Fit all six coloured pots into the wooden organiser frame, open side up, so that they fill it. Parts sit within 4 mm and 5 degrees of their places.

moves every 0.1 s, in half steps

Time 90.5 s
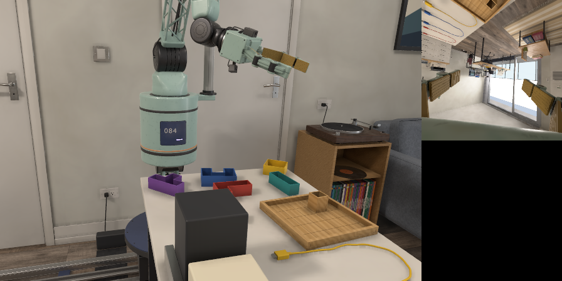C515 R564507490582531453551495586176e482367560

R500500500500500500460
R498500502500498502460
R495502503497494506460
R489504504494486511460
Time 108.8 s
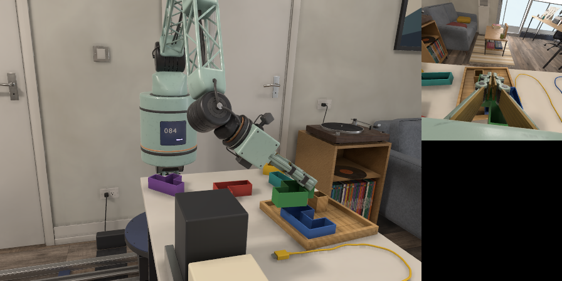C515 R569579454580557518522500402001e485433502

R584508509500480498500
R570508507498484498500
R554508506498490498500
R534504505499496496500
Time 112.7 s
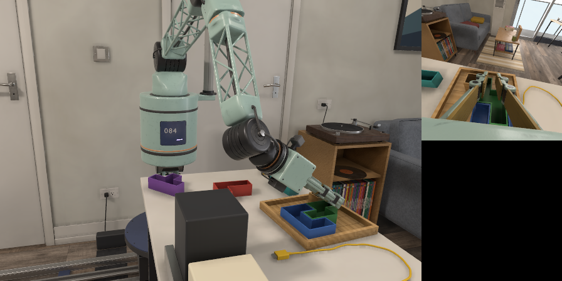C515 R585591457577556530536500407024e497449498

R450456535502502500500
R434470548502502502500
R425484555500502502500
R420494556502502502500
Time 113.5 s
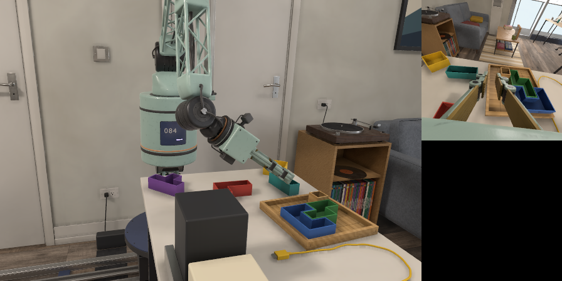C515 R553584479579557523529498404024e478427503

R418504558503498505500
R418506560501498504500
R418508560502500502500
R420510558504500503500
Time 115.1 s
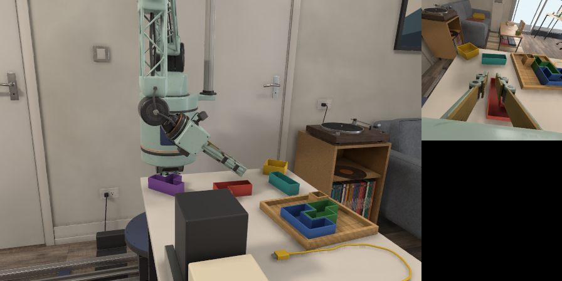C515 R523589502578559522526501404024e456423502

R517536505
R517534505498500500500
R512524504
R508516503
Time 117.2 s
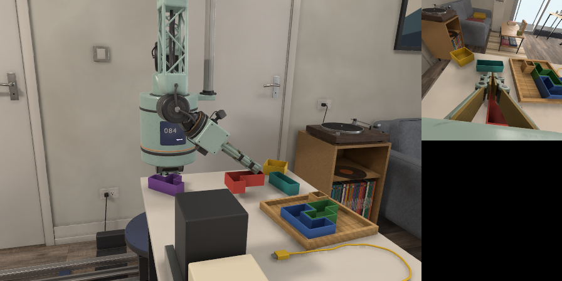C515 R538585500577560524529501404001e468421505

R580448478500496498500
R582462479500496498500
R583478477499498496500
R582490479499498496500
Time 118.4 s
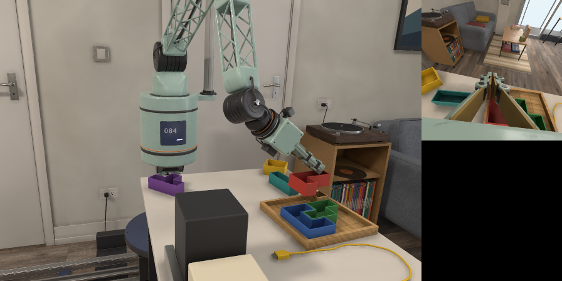C515 R585581488575559531537501407001e502425511

R503502496
hold
hold
R500504500498500500500
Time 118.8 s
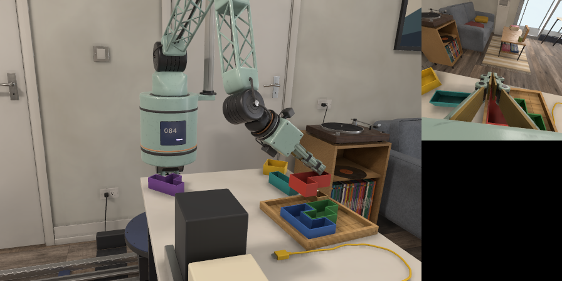C515 R585581488575559530536501407001e502425511

R500510500
R500516500
R498518500
R498518500
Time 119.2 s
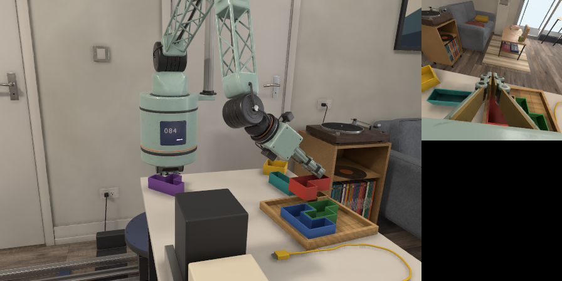C515 R585585488575559530536500407001e502428510

R500518500
R500518500
R500518498
R500518498
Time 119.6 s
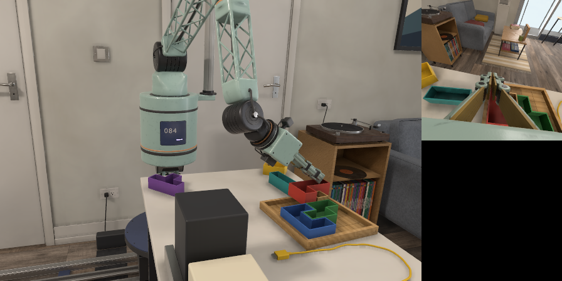C515 R585589488575559530537500407001e503431509

R500518498
R500518500
R500520500
R502520500
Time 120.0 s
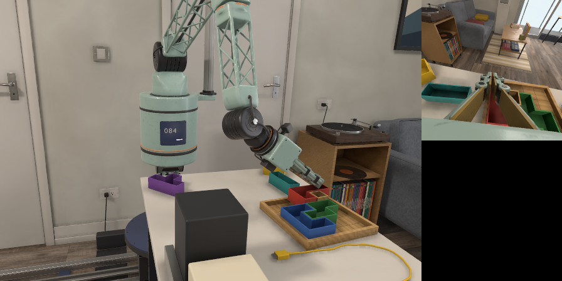C515 R585593488575559530537500407001e503435507

R504516503
R502512502498498502500
R500508500
R500504500
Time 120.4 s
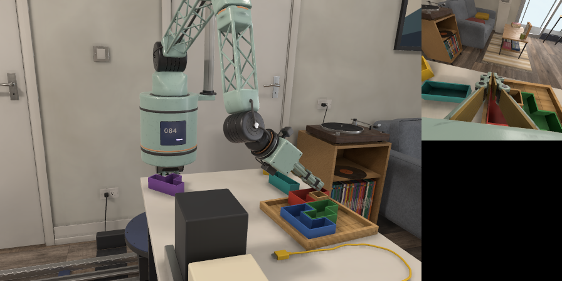C515 R585595488575559530537500407001e504437506

hold
hold
R500500500502500500518
hold
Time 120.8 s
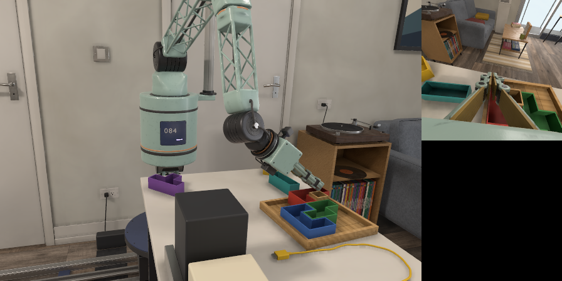C515 R585595488575559530537500407001e504437506

hold
hold
hold
hold
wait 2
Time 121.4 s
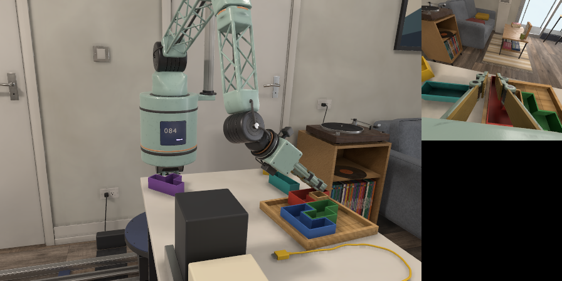C515 R585595488575559530537500407024e504437506

R500490502500502500500
R499478504500506500500
R494460509500514500500
R492450515500524500500
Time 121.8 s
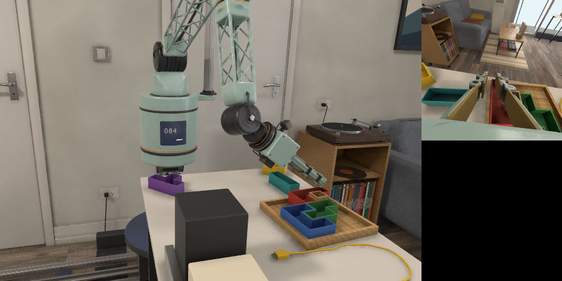C515 R585589489577559524529500404024e503431509

R491456521500530500500
R490472523500534500500
R488490522500536500500
R488496524500536498500
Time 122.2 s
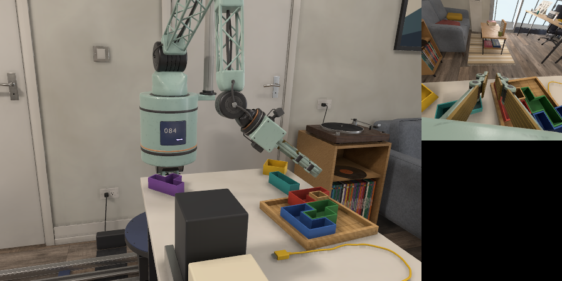C515 R582584494581559502502500400024e503419516

R488500522500536498500
R488502522500536500500
R488502522500536500500
R488502522500538500500
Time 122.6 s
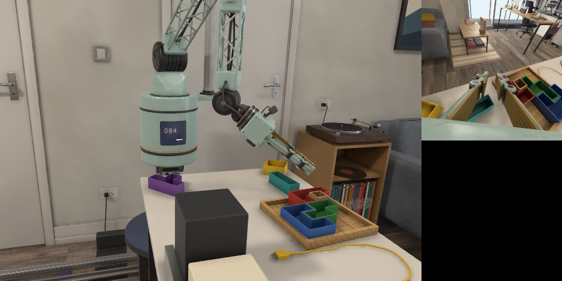C515 R579584500579558479475500403024e509417520

R488500522500538500500
R488500522500538500500
R488500522500538500500
R490500523500538500500
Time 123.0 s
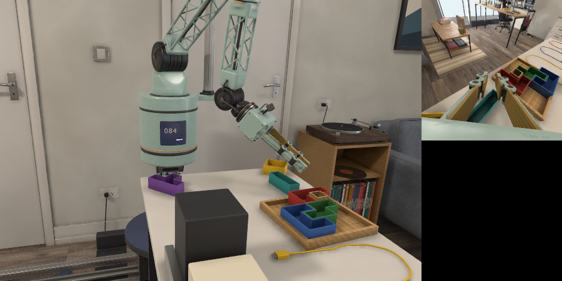C515 R576584505570558458448501414024e522417527

R490500523498538500500
R491502521498538502500
R491504521498540502500
R490506523498542500500
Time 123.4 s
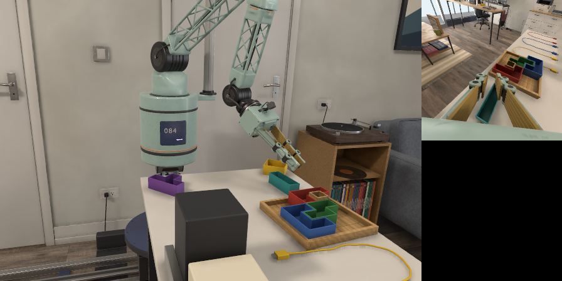C515 R572584510556559441427501432024e540419539

R490508525498542500500
R490508525496540501500
R493508521496536501500
R496510515498532502500
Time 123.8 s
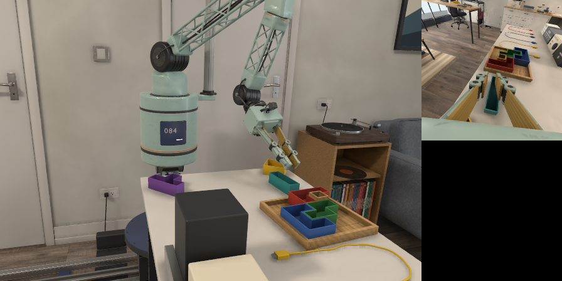C515 R569586514539558428412500453024e559423555

R498506510498522502500
R503504507498512502500
R504504503500506500500
hold
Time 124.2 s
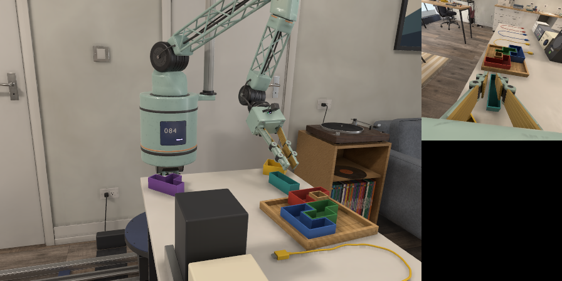C515 R569587516533557425408500460024e565424563

R502500500
hold
hold
hold
R503506496
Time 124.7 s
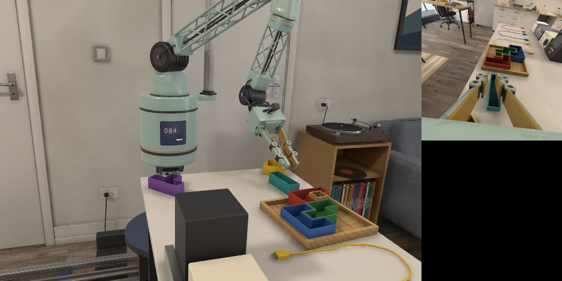C515 R569587516532558425408500460024e565424563

R503514492
R506524489
R508532485
R509538483
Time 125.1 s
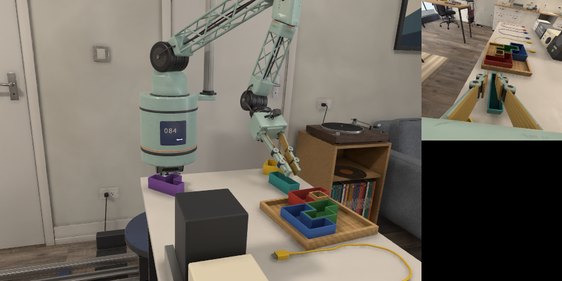C515 R571593513532558425408500460024e567429560

R504538485
R504526488
R503516492
R502506498
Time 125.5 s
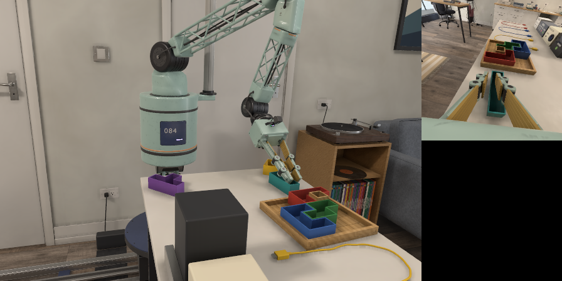C515 R572598511532557425408500460024e568435557

R500502500
R500500500500500500476
R500500500
hold
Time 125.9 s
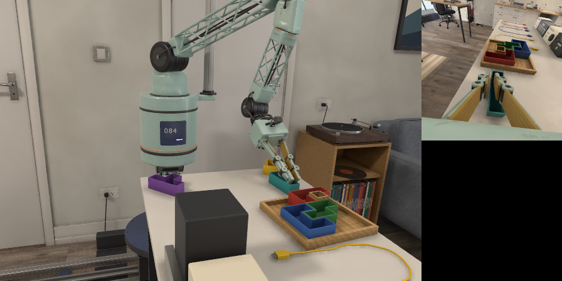C515 R572598511532557425408500460008e568436557

hold
hold
hold
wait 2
R503492496
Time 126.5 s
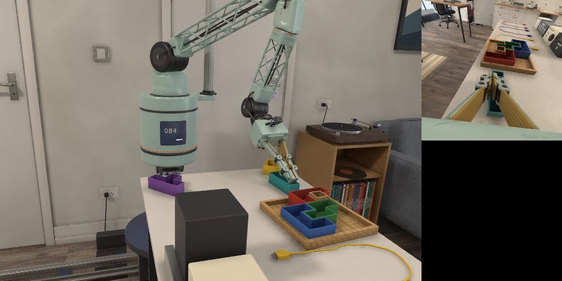C515 R572598511532557425408500460001e568436557

R506484491
R511470480
R521456467
R532442450502502500500
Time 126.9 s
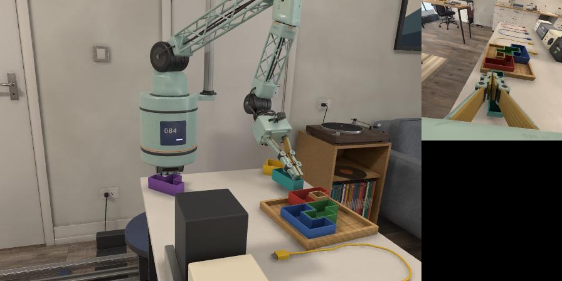C515 R575592506532557424408500460001e564428557

R538438439
R541446432
R543458430500500500500
R546474428
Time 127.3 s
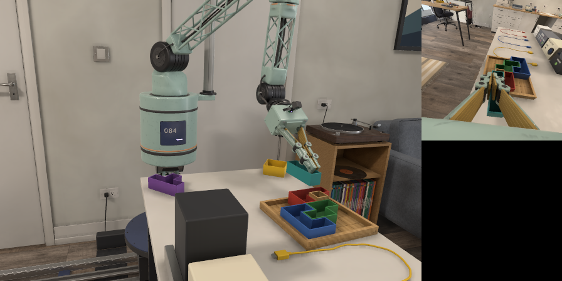C515 R584581491531558425408499462001e554414558

R545488430498500498500
R543498430498500498500
R543504432
R541508432500502500500
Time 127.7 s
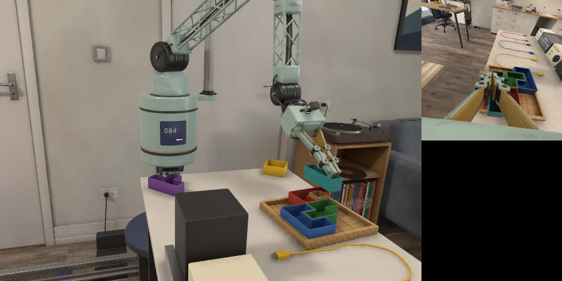C515 R594579476530558424407499463001e552415554

R539510435
R533510446
R524510461
R516508478
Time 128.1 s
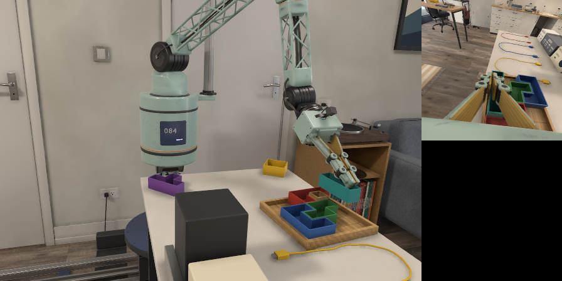C515 R601581463529558424407499464001e552419550

R508506489498500498500
hold
hold
hold
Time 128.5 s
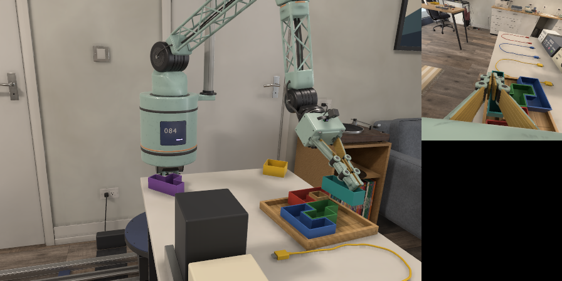C515 R602582462530557424407500464001e552421549

R500506500
R498510500
R498514502
R500518502
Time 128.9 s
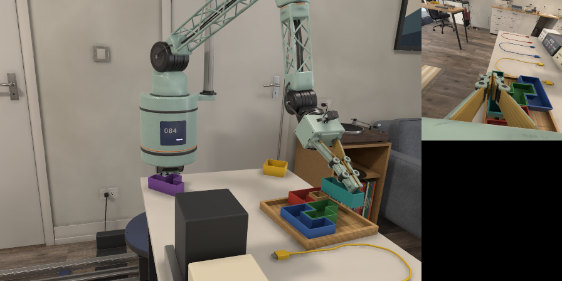C515 R602584462530557424407500464001e553422549

R500518500
R500518500
R498516502
R498518502500498500500
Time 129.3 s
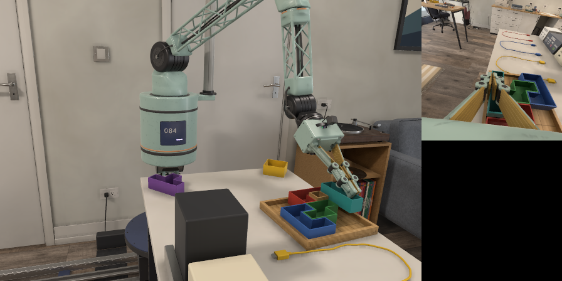C515 R602588462530557424407500464001e554426548

R498518502
R498518500
R498520500
R498520500
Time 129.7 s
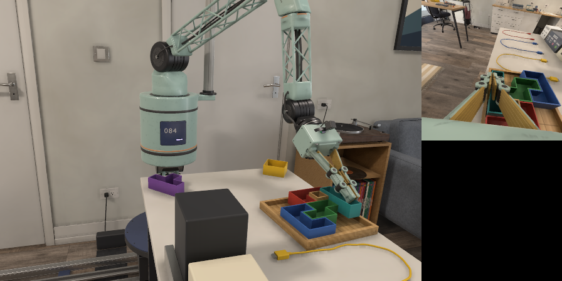C515 R601592462530557424407500463001e555429546

R500518502
R502516502
R502514500
R502510500
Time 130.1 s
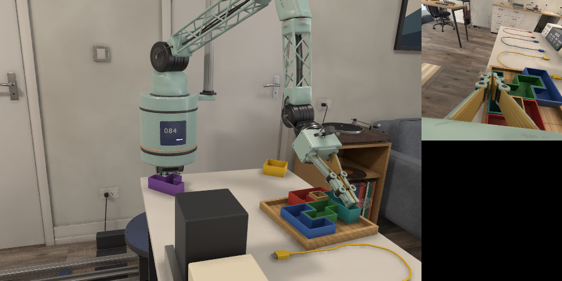C515 R602596462530557424407500463001e557433545

hold
hold
hold
R500500500500500500518
